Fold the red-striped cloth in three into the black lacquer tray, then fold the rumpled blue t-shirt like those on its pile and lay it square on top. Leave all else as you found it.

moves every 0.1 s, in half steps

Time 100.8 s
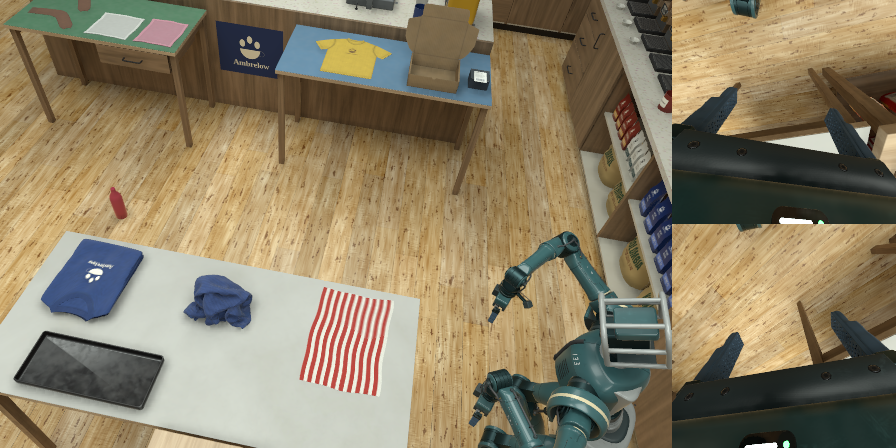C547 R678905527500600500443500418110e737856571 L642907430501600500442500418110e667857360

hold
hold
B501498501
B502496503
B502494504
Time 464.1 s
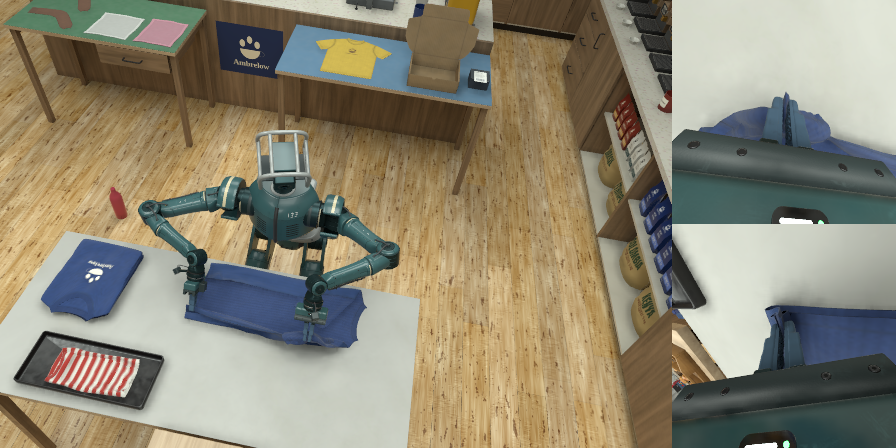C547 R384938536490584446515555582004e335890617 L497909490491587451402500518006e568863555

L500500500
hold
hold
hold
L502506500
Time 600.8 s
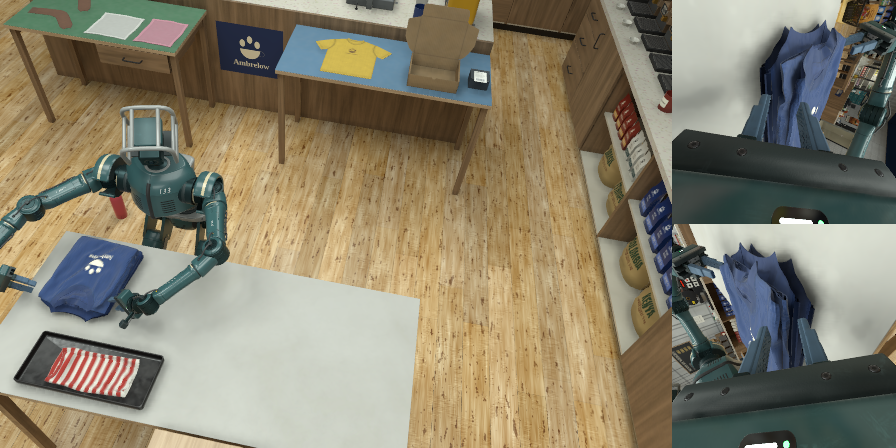C547 R233928548584554504446584491036e221886612 L312929533423555533453416529035e409879563

R500494504496498502508 L504494502496500500508
R498490506494498502500 L504490502494502502500
R495486508492498501503 L506486504492504503504
R493482510488496501500e484480521 L508482507490504503500
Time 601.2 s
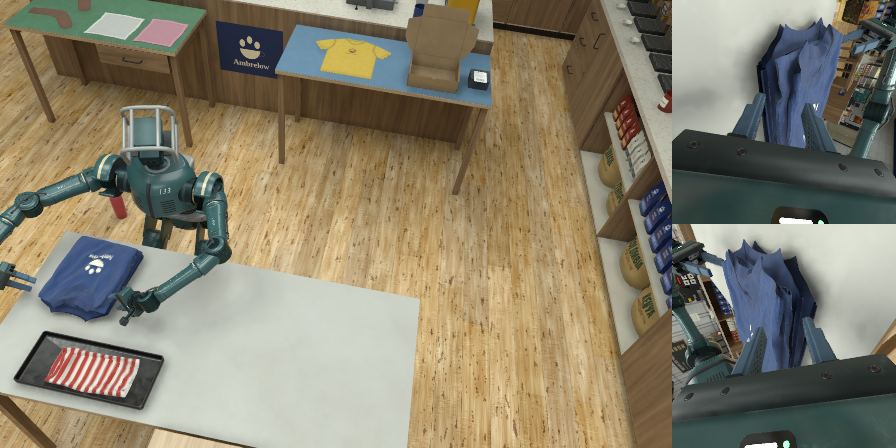C547 R233925549583555502446583485046e218884615 L313926534423555532455417534047e411877563

R493478512486496503504 L509478509486504503503
R493476512486494503500 L511476511484504503500
R493476513484494503503 L511476511484506503504
R495472514482494503500 L511474511484506503500
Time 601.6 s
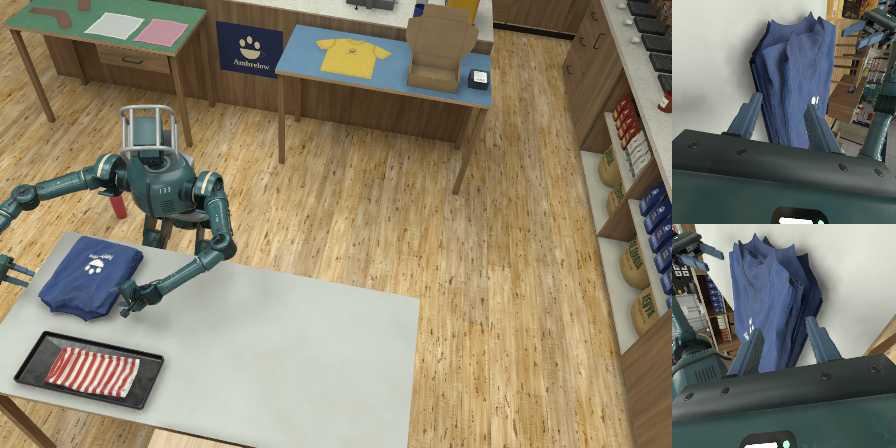C547 R231920552582557499445579473053e215880621 L316921536423557528458421545054e416873565

R493470515482494503503 L511470513482506503503
R495470516482494503500 L511470515482506505500
R495472516482494503504 L509472513482506505503
R497474516484494503500 L509474513484506503500e521478514
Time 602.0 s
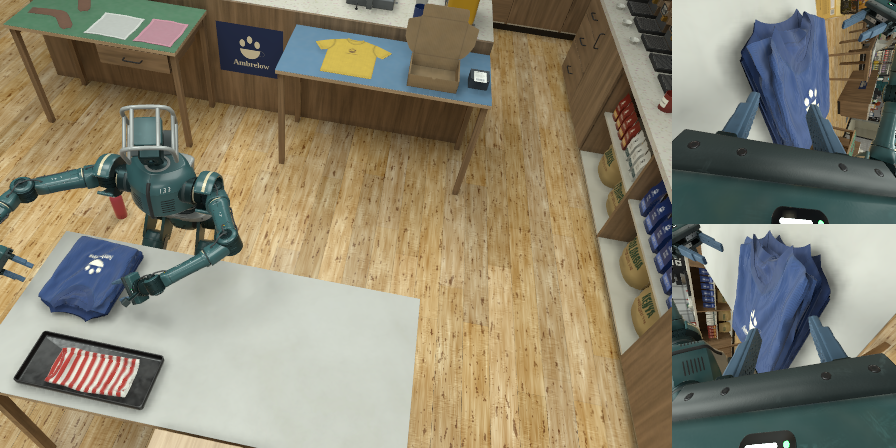C547 R230914555581558495445574461060e211878628 L318916538422558524462426556060e422869567

R499474516484494503503 L507474515484506503504e519478514
R499476516484494503500 L507476515486508503500e515482511
R501474516486492505504 L507476515486508501504
R501474518486490505500e494486526 L507476519484510501500
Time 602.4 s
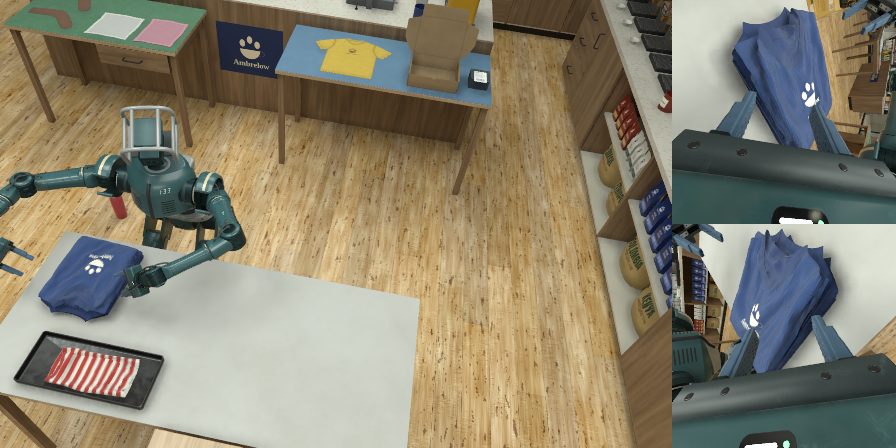C547 R230909558580560492445567450067e209877635 L319910541423560521466433566068e425865570

R502472520484490505504 L506472521484510501503
R502472522484490505500 L508472523484510501500
R502472524484488505503 L508472525482512501504
R502470524484488505500 L506470525480512502500
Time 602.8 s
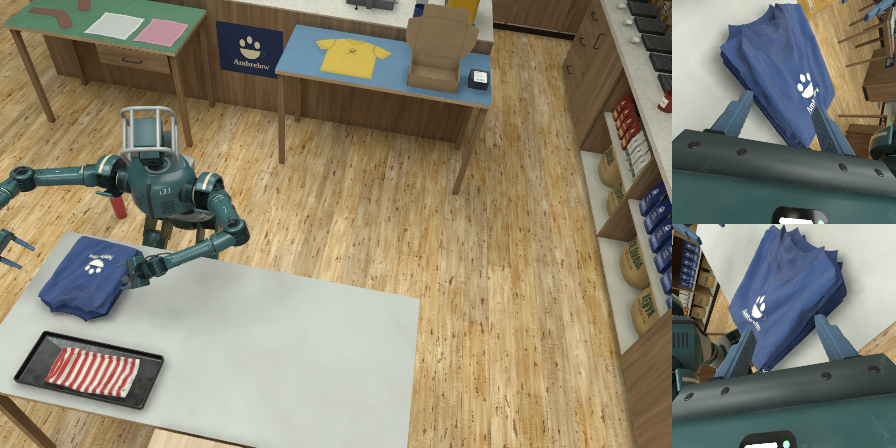C547 R231902564578562490447556436074e207875641 L321903547424562519474444578075e428861572

R504468526482488505504 L506468525480512502503
R504466526481488507500 L508468527480512500500
R504468526481488507503 L508468529480512500504
R504468528481488507500 L508468529482512501500
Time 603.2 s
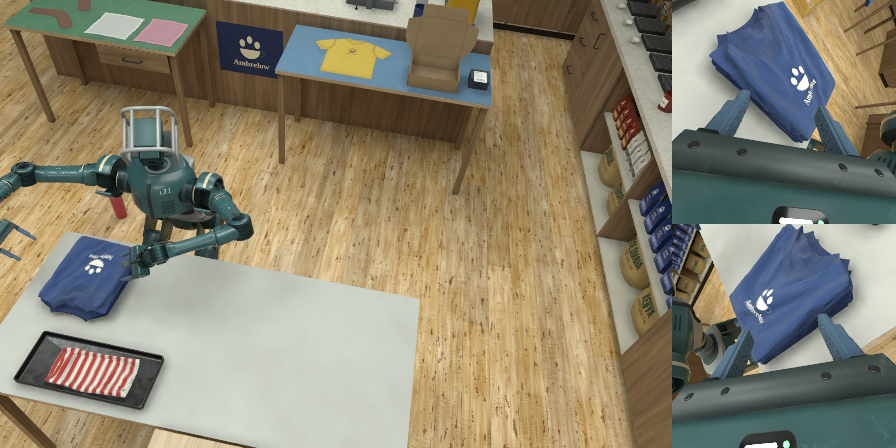C547 R232895570576564488451544425081e206874647 L323896553425564516482456588082e432857576

R504468528482488505504 L508468527482512501504
R504468528482486505500 L508468527480512502500
R504468528481486507503 L508470529480514502503
R504468528481488507500 L508470529480514500500
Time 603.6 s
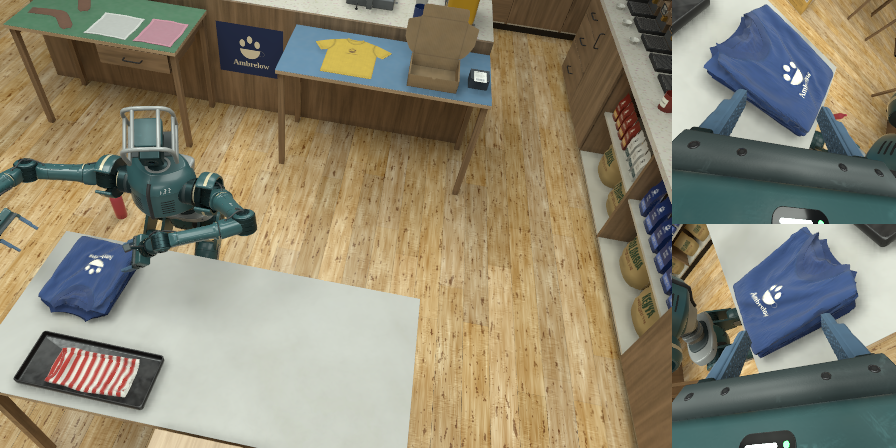C547 R232888576574566486457530415088e205875653 L324889559425565514491470595089e435854579

R504470526482490505504 L508470527482512501504
R504472526484490505500 L506470527482510501500e511480517
R504472526484488505504 L506472527484510501503e513480517
R502474524484488505500 L506474523484510501500
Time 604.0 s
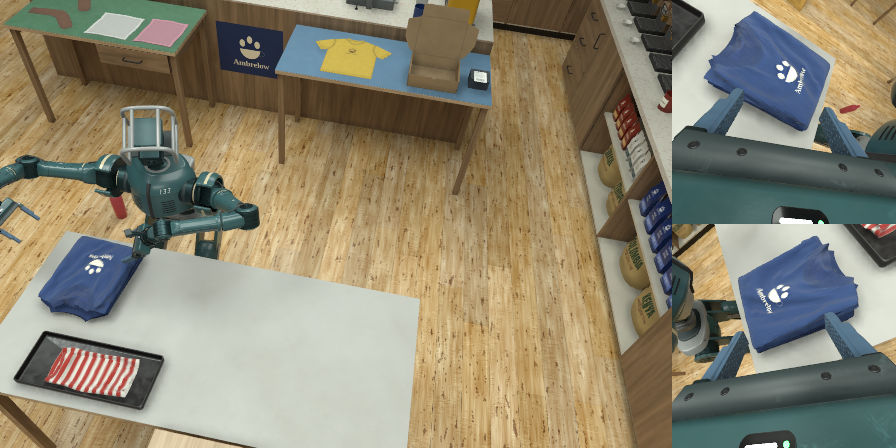C547 R233882581573566484463519409096e205875658 L326883564426566511498482598096e438850582

R502474522486490505503 L504476520486510501504
R502476520488492503500 L504478520486510501500
R504480520488492503504 L504480520486508501503
R503482516490492503500 L505482518490506501500
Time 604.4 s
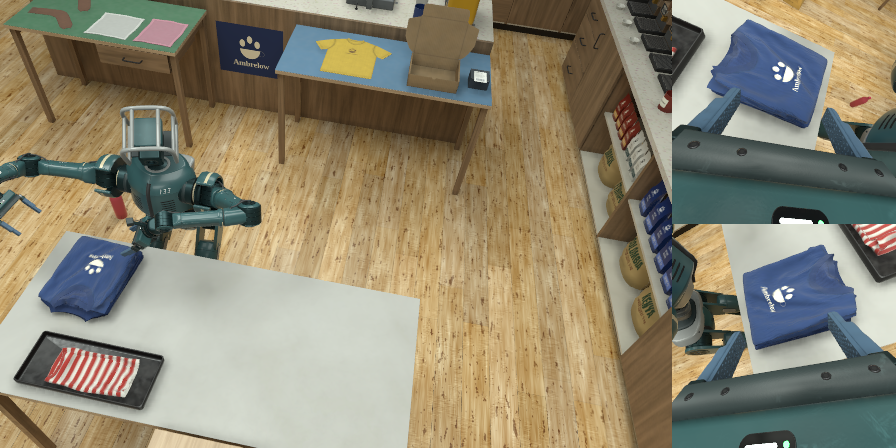C547 R234877586572567481469507405103e204876662 L327878569426567508506494600103e439849585

R503482514490494503503 L503484516492506501504
R503486512492496501500 L503486510492506501500
R501490510494496502504 L503490508492504499504
R500494506 L502494506496502500500
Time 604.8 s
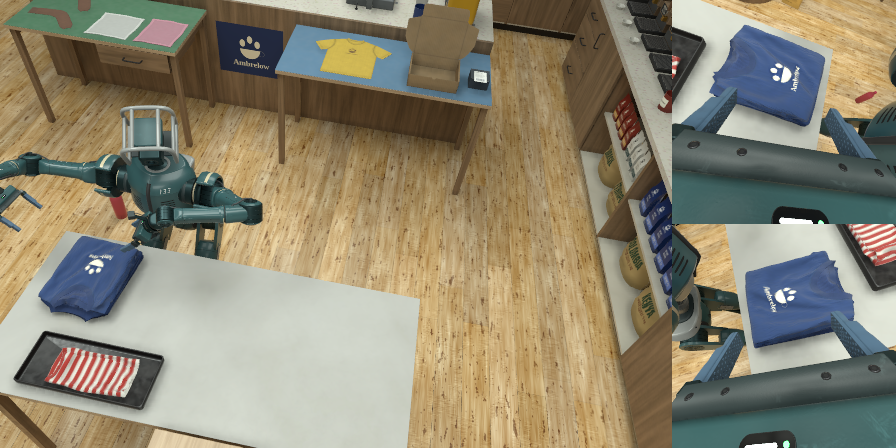C547 R234874589572567480473501404110e205876663 L327875571426567507509499600110e441848586

R500496504498498502500 L500496504498502500500
L500498502
L500498502
hold
